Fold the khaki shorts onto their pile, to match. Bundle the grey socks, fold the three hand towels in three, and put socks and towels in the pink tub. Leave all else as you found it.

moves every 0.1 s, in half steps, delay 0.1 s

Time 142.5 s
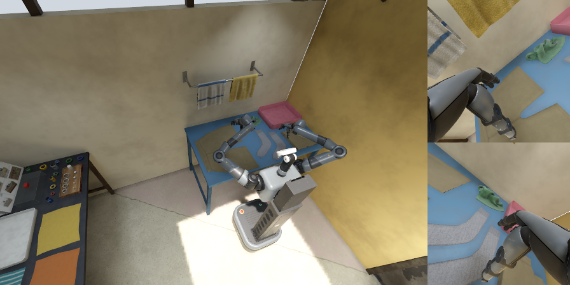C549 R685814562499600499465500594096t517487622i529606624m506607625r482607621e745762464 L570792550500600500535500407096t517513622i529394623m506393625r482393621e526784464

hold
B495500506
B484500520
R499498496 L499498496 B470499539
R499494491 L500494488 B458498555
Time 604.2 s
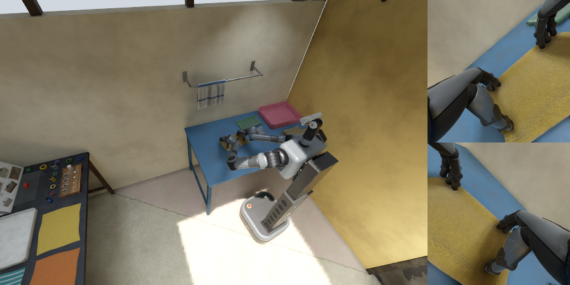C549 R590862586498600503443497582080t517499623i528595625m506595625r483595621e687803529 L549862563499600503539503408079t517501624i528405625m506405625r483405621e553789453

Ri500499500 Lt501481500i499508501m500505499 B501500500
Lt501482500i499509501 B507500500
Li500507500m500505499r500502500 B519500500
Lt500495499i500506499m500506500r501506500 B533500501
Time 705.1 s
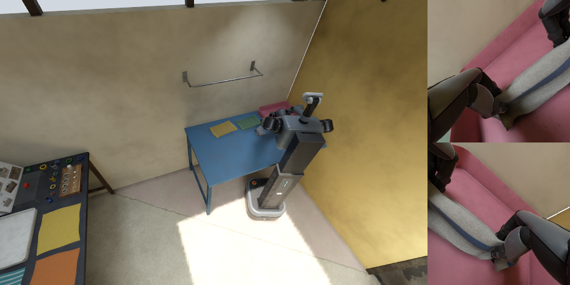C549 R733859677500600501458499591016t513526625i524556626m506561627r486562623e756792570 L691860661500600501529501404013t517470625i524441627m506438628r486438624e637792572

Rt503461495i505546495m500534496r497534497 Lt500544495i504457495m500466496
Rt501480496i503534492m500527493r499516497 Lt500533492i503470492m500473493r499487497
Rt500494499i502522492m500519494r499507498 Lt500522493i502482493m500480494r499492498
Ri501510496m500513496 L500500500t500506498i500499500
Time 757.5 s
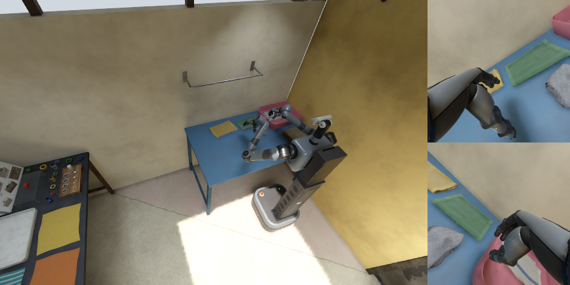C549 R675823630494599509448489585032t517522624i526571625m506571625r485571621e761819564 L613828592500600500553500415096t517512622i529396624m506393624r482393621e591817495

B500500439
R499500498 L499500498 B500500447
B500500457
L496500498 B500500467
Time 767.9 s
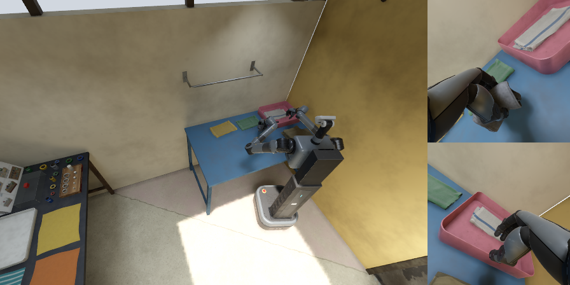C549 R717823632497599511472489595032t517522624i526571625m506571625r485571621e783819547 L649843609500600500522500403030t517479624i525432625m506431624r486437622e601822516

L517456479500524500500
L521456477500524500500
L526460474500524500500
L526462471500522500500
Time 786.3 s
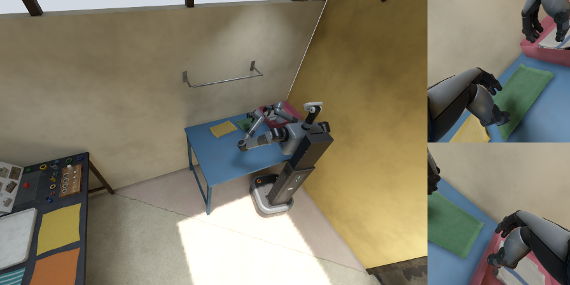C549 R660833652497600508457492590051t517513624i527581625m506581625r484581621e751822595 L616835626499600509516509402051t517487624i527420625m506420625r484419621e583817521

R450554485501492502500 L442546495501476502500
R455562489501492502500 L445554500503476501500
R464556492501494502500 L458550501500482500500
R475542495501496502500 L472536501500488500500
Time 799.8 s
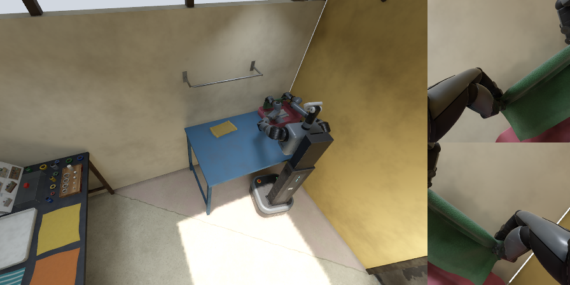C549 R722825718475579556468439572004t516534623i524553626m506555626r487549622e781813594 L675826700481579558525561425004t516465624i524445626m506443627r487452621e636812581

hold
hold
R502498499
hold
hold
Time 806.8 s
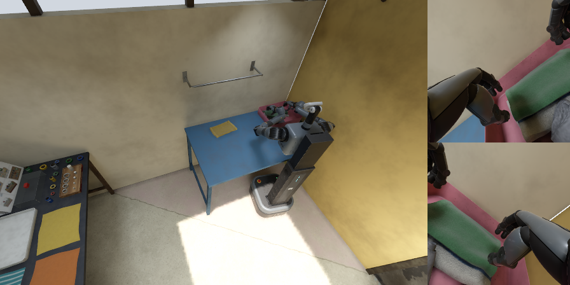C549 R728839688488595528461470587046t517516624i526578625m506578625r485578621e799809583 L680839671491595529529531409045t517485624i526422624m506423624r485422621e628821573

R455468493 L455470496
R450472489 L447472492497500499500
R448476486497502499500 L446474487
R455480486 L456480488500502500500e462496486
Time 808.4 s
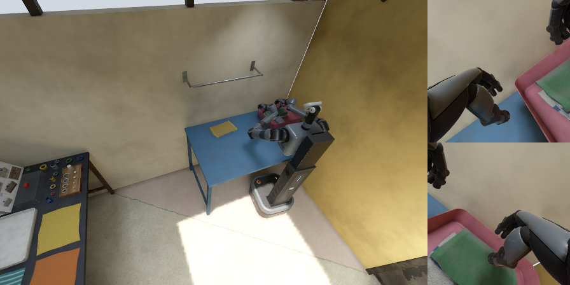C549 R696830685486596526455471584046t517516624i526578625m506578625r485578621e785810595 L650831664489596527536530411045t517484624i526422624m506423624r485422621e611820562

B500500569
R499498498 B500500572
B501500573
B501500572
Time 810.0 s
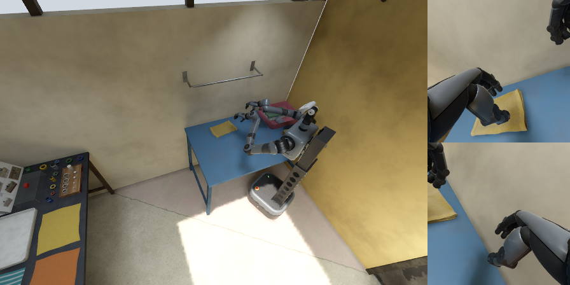C549 R615830663476596516421471554046t517516624i526578625m506578625r485578621e733811625 L584831622478596519573530438045t517484624i526422624m506423624r485422621e597820513

R474500474498506497500t500494500i501506500m500506500r499506500 L465500482499506498500t500506500i501494500m500493500r499494500
R458502458498510497500 L445502471496510498500m500494500
R447504448497512495500 L431504464495512496500r500497500
R445506445495514496500 L427506462495512496500
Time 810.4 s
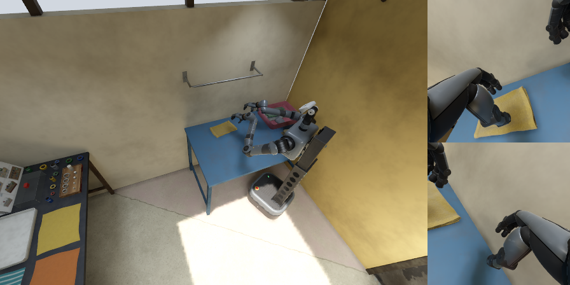C549 R609830656479596516424474559056t517511624i527583625m506583625r484583621e727812624 L576831618480596518570527433056t517490624i527417624m506416624r484417621e594819508

R446508447495514496500t500499500r500501500 L428508463495512496500
R447510448497512495500 L433508467495512496500e474482457
R448512450497512495500 L433510467495512496500
R449514452495514496500 L433512467495512496500
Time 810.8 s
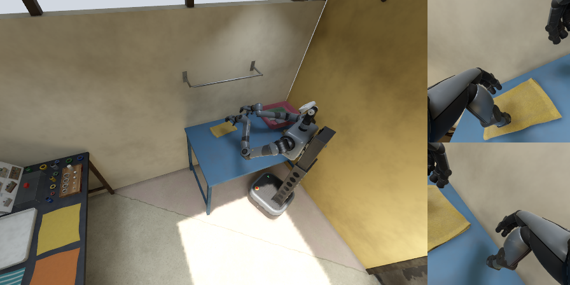C549 R597832644484598515429478567058t517510624i527583625m506584625r484584621e712815621 L560833610485598516564522426057t517490624i527417624m506416624r484416621e589817498

R451516453494514494500 L437514469494512494500
R452518452496512493500e437492477 L438516471495512496500
R453518454497512495500e440490474 L439518473495512496500
R453524457496512498500e443494471 L441524472495512496500
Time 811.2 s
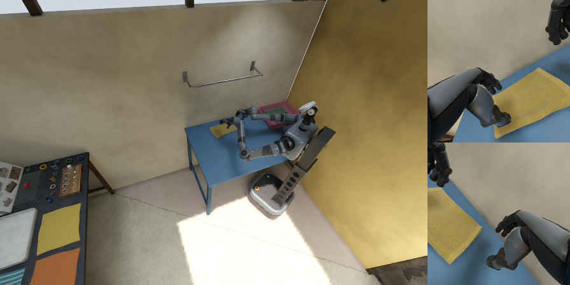C549 R587836634490599513435484575058t517509624i527584625m506584625r484584621e698815616 L546837603490599513557517420057t517490624i527417624m506416624r484416621e585813491

R453532457496512498500 L444530472496512498500
R456542457495512496500 L445540474496512498500
R459548460495510496500 L449546476496512498500
R468542469496508498500 L459540481496510498500
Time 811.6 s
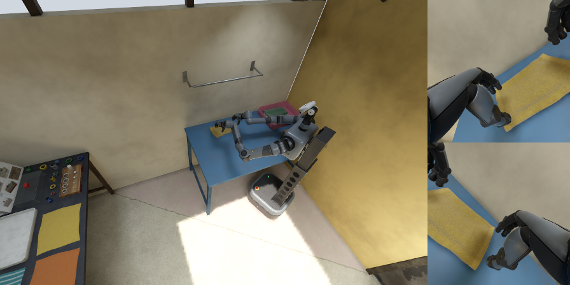C549 R577844624494599510442488581058t517509624i527584625m506584625r484584621e686814608 L534844597494599511550512414057t517490624i527417624m506416624r484416621e583810488

R477532479497506499500 L472530487497506499500
R489516490 L487516494500504500500
L497504499500502500500
hold
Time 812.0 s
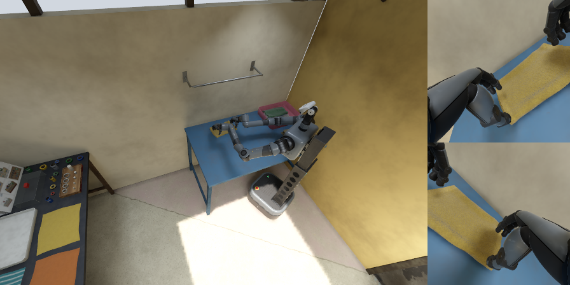C549 R572849620495599509445490583058t517509624i527584625m506584625r484584621e680813603 L529850594495599510546511412057t517490624i527417624m506416624r484416621e583809489

hold
R500508500 L503508501
R500516500 L503516501
R500522500 L503524501
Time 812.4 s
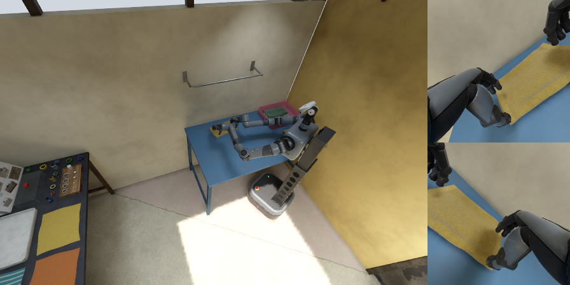C549 R573851620495599509445490583058t517509624i527584625m506584625r484584621e680814602 L529851595495599509546511412057t517490624i527417624m506416624r484416621e583809489

R500528500 L501528502
R502532499 L501530502
R502532499 L501532502
R499530498 L504532502
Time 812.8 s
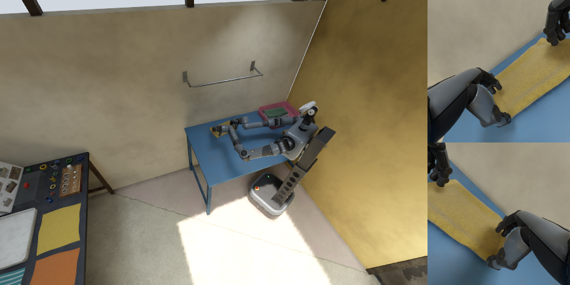C549 R573857620495599508445490583058t517509624i527584625m506584625r484584621e680815601 L529857595495599509546510412057t517490624i527417624m506416624r484416621e584811490

R500530500 L504530502
R500524500 L501524502
R500518500 L501518502
hold
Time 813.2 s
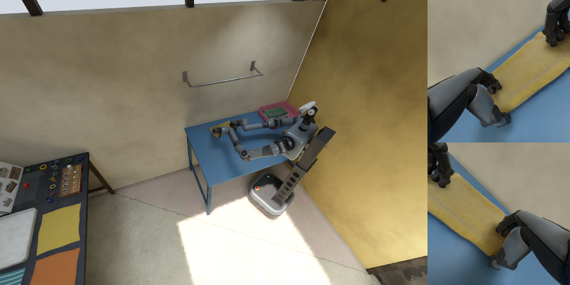C549 R572863620494599509445490583058t517509624i527583625m506584625r484584621e680817600 L530863596495599509546511412057t517490624i527417624m506416624r484416621e585814491

R502504499
L500504500
hold
Rt500503500i500497500m500497500r500497500 Lt500497500i500503500m500503500r500503500
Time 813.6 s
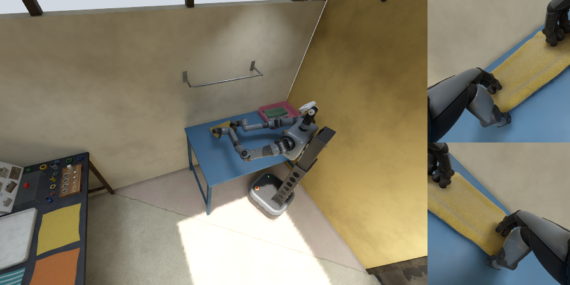C549 R572863620494599509445489583058t517509624i527584625m506584625r484584621e680817599 L530864595495599510546511412057t517490624i527416624m506416624r484416621e586814491

R499504503t500505500i500495500m500495500r500495500 L498502501t500494500i499506500m500505500r500505500
R497504507t500505500 L498502504
R497504507t500505500i500495500m500495500r500495500 L496502505t500496500i500505500m500505500r500505500
R498504504t500504500i500495500m500495500r500495500 L496504505t500496500i500505500m500505500r500505500
R498504504t500504500i500495500m500495500r500495500 L498504504i500505500m500505500r500505500
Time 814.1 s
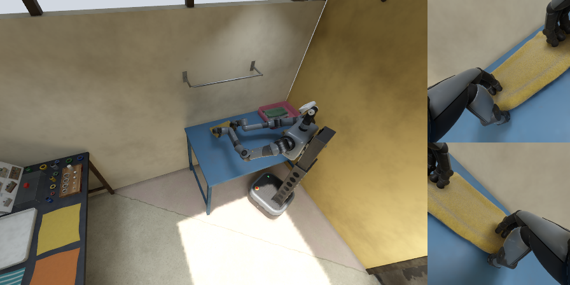C549 R572863621494599509445489583049t517514624i527580625m506580625r485579621e680817599 L529864596495599510546511412047t517485624i526421624m506420624r485421621e586814492

R497504507t500504500i500495500m500495500r500495500 L498504504t500496500i500505500m500505500r500505500
R497504507t500504500i500495500m500495500r500495500 L497504507t500496500i500504500m500505500r500505500
R498504504t500504500i499495500m500495500r500495500 L497504507t500496500i500505500m500505500r500505500
R498506504t500504500i499495500m500495500r500495500 L498504504t500496500i500504500m500504500r500505500
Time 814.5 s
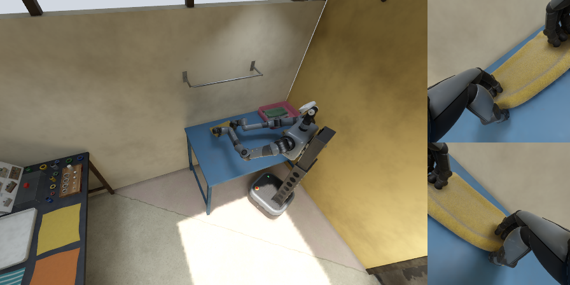C549 R571863622494599509445489583040t517519624i526575625m506575624r485573621e679816599 L529864597495599510546511412038t517481624i526426625m506425624r485427621e586814493

R499506506t500504500i499494500m500495500r500495500 L498504504t500496500i500504500m500504500r500505500
R499504506t500504500i499494500m500495500r500495500 L496504505t500495500i500505500m500504500r500505500
R498506504t500504500i499494500m500495500r500495500 L496504505t500495500m500504500r500505500
R498506504t500505500i499493500m500495500r500495500 L496504505t499495500i500505500m500504501r500505500
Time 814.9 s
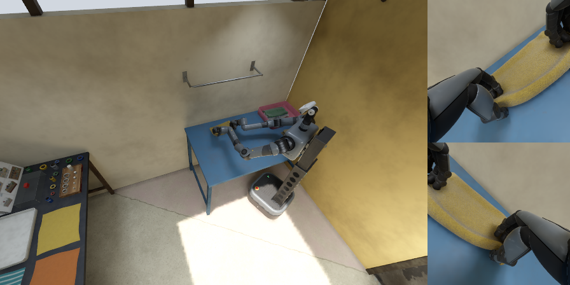C549 R571863623494599509445489583030t517523624i526570625m506569624r486567621e679815599 L528863598495599510546511412029t517477624i526431625m506430624r486433621e586813495

R499506506t500505500i499493499m500495500r500495500 L496504505t499495500i500505500m500504501r500505500
R497506507t500505500i499492499m500495500r500495500 L496506505t500495500i500505500m500504500r500505500
R496506505t500505500i499492499m500495500r500495500 L496506505t500494500i500505500m500505500r500505500
R496508505t500505500m500495500r500495500 L496506505t500493500i499506500m500505500r500505500
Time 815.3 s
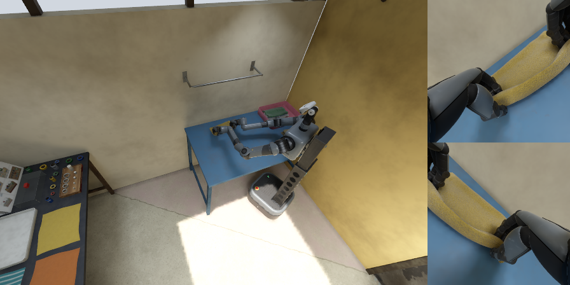C549 R570863624494599509445489583020t517528624i525564625m506564625r486561621e678815599 L528863599495599510545511412020t516472624i525436625m506434625r486439621e586813496

R497508507t500506500i499494500m500495500r500495500 L496506505t500493499i499506500m500505500r500505500
Rt500506500i499494500m500495500r500495500 L496506505t500492499i499506500m500505500r500505500
R499508506t500507499i499493499m500495500r500494500 L496508505t501492499i499507499m500506499r500506500
R497508507t500503499i499491499m500494500r501494500 L496508505t501498499i499508499r501506500
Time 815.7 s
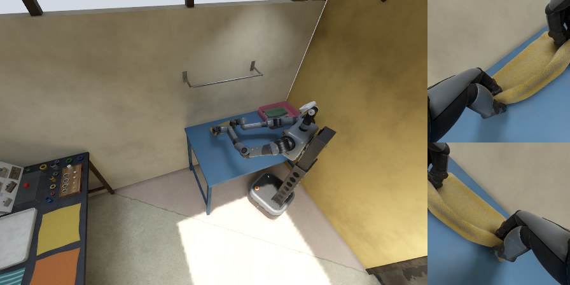C549 R569862625494599509445489583012t517531625i525559626m506559625r487556621e677814599 L527863600495599510545511412011t516467624i525441625m506439625r487445621e586812498

R497510507i499493499m500494499r501494500 L496508505i499508499m500506499r501506499
R497510507i500497499m500493499 Li500503499
Rm500493499 Lm500505500
Rm500494499 Lm500505500
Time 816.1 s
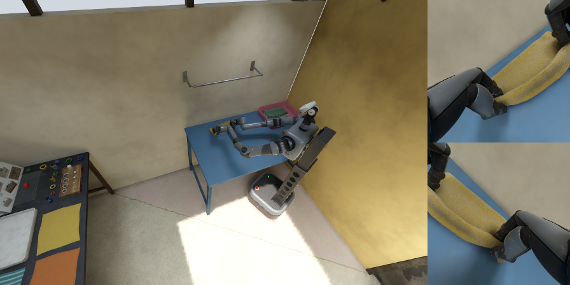C549 R569862625494599509445489583010t517528625i524554626m506555625r487549622e676813598 L527863601495599510545511412009t516471624i524445626m506444625r487451621e586812499

Rt500514497i499492498m500497498 Li500503499m500501499r500500499
Rt502529490i499484494m500493495 Lt502480494i499512496m500505497r500501500
Rt505542481i498476489m500488493 Lt504466486i498520492m500509495
Rt506544478i498474487m500487493 Lt506457478i498525487m500513493
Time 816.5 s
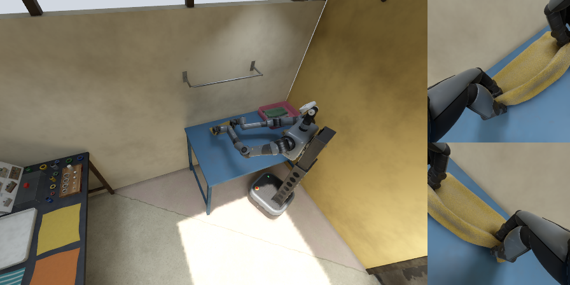C549 R568862626494599509445489583007t517530625i524553625m506553625r487548622e676813598 L527863601495599510545511412008t516469624i524445625m506444625r487451621e586812499

L497508499m500512494
Rt506543478i498474487m500487493 Lm500512494
Rm500486493r500499499
Rt506544478i498474487 Lt506459479i498525487
Lm500513494
R502508503t506544477i498473486m500486493 L497506499
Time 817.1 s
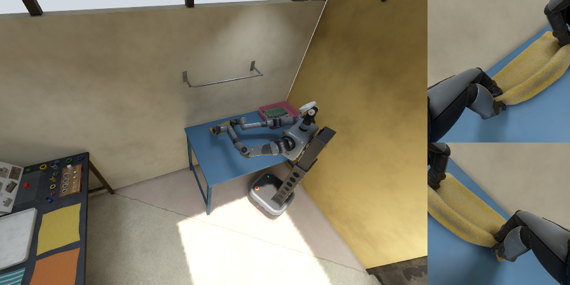C549 R568862625494599509445489583004t517532624i524552625m506553625r487549621e676813598 L527863601495599510546511412004t516466623i524446625m506445624r487452621e586812499

R502500503500502500500m500485493 L496498501i498526487
R501490504e502494511 L497488502500500500500
R500476507503500501500t506545477 L495474503503500501500
R498462508504500502500 L494460506504500502500i498527487m500513493
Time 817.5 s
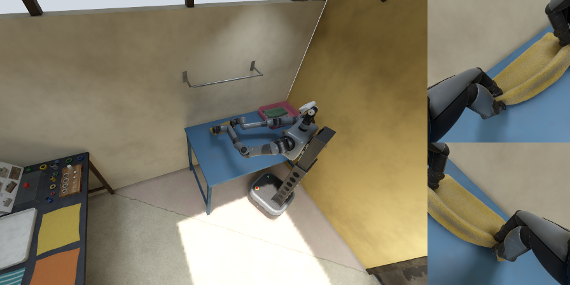C549 R568861626494599509446489583003t517532624i524551625m506552625r487549621e677813599 L527861602495599510546511412003t516466623i524446625m506445625r487452621e585812499

R495456508505500504500m500486492 L495456508505500504500
R495458510507500503500 L495458510508500505500t507459479
R493462514507500503500 L492460513508500505500t507458478m500514493
R489462517508500505500 L489460517507500503500
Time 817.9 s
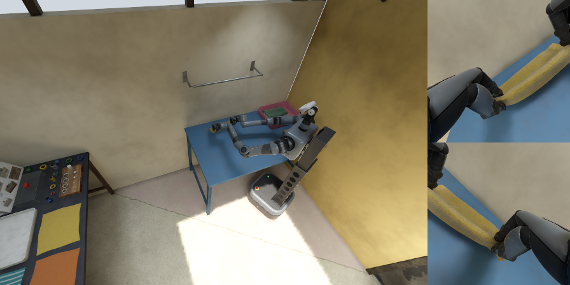C549 R567852628491599514446484582003t517532624i524552625m506552626r487549621e677811601 L525852604492599515545517412003t516466624i524446626m506445625r487452621e584810498

R489462519508500505500 L489462519508500505500i498528486
R488464522508500505500 L488464522508500505500
R486466523508500505500 L488468522508500505500
R486466523508500505500m500485492 L486466523509500503500
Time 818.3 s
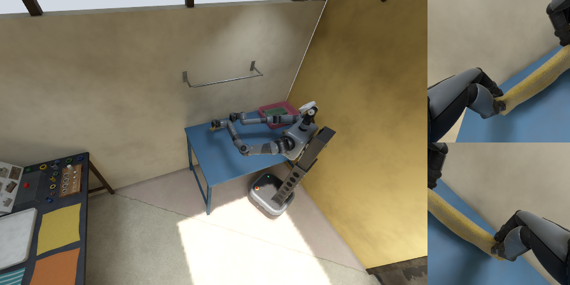C549 R564844633488597519447477581003t517532624i524552625m506552626r487549621e675808603 L522844608489597520545523414003t516466624i524446626m506446625r487452621e584808500

R488466522507498507500 L488466522509500503500e494484513
R490464521509498506500 L490464521509500506500
R490464518509500506500 L489462517509500506500
R491462515509500506500 L491460515510500505500
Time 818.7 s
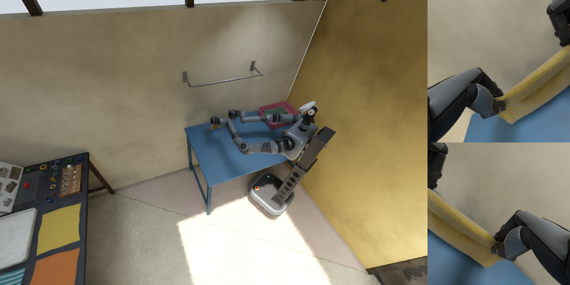C549 R562836638484595525447470580003t517533624i524552625m506552626r487549621e674804604 L520837613486595526544530415003t516465624i524446626m506445625r487451621e583805503

R495458508508500505500 L495460508508500505500
R499458503508500505500e503486512 L498462501507500503500
R502466499 L501466497507500503500
R502476499504500502500 L502474499
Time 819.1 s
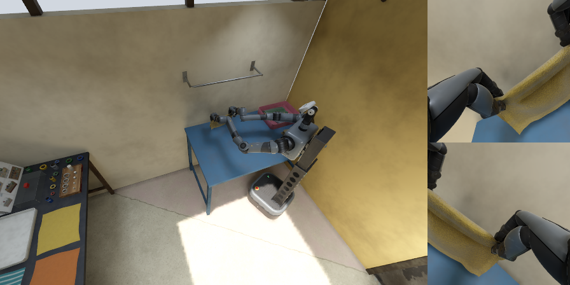C549 R560827640480593530448464578003t517533624i524552625m506552626r487549621e674802605 L518828615483593532543536417003t516465623i524446626m506445625r487451621e582803504

R500486500 L500488500
hold
hold
hold
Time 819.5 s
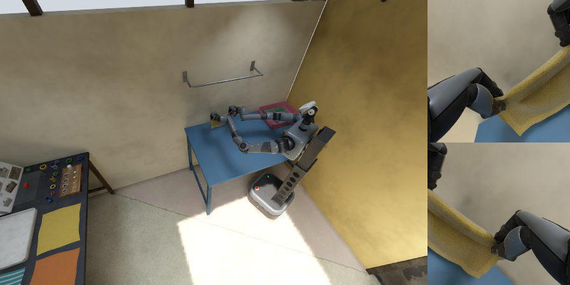C549 R560825640480593531449463577003t516533624i524552625m506552626r487549621e674801606 L518826615483593533543537418003t516465623i524446626m506445625r487451621e582803503

R502500499 L502498499
hold
hold
hold
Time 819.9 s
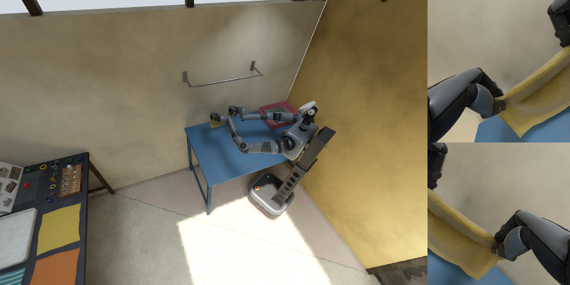C549 R560825640480593531449463577003t516533624i524552625m506552626r487549621e674801606 L518825615483593533543537418003t516465623i524446626m506445625r487451621e582803503

hold
hold
hold
hold
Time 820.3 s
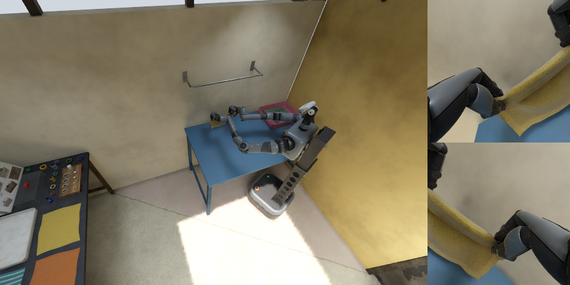C549 R560825640480593531449463577003t516533624i524552625m506552626r487549621e674801606 L518825615483593533543537418003t516465623i524446626m506445625r487451621e582803503

hold
R507488500501498502500 L508490497501500502500
R514478500503496501500 L516478495504498502500
R523466499504496502500 L525466491504494502500
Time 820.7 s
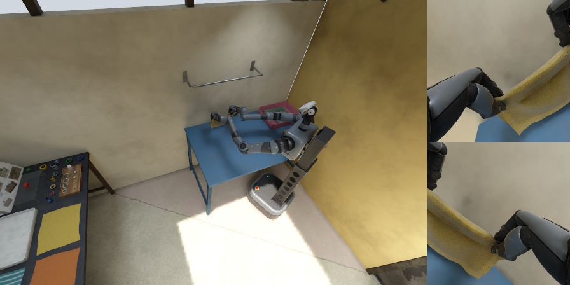C549 R561823640479593531448462577003t517533624i524552625m506552626r487549621e674801607 L519824615482593533543538418003t516465623i524446626m506445625r487451621e582803502

R529460498504494502500 L534458490504494502500
R532462498504492502500 L539462487504494502500
R533468500505492504500 L539468487504492502500
R533474500505492504500 L540474488504492502500
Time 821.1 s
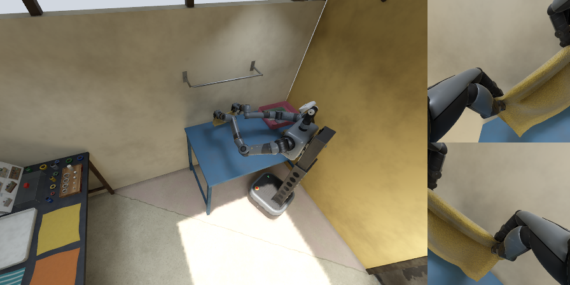C549 R567815640476591533445459573003t517533624i524552625m506553626r487549621e680802612 L527816613479591535547541422003t516465623i524446626m506445625r487451621e582805497

R535478499504492502500 L543478489504492502500m500515492
R538480499504492502500e541506526 L545480488504492502500
R538480499504490502500e541504526 L548482486504492502500
R539484498504490502500e543508522 L551484486504492502500
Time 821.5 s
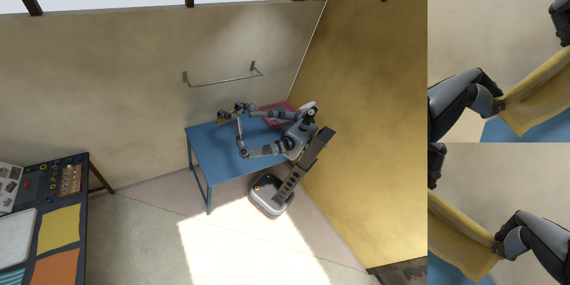C549 R575811639471589534442455568003t517533624i524552625m506553626r487549621e689805617 L536811610475590537551544426002t515465623i524446626m506445626r487451622e583809493

R541486497502490503500 L551486486504490502500
R541486497502490503500 L551488486502490503500
R542488499503490501500 L553490487502492503500
R544490498504492502500 L555492486504492502500
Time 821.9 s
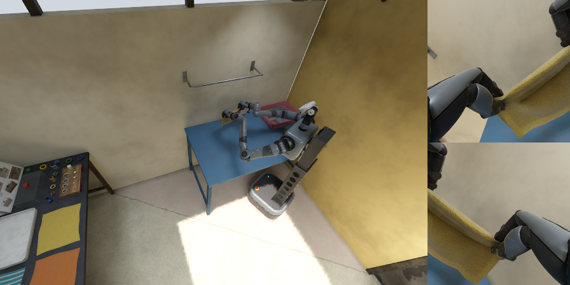C549 R584807639466588534438453563003t517534624i524552626m506553626r487549621e699807622 L547808607470588537555547431002t515465623i524446626m506445626r487451622e586814491

R544494498504492502500 L554494484504492502500e510514493
R537496498503492501500 L545496488501492502500
R528498499501494502500 L532498491501494502500
L517500496
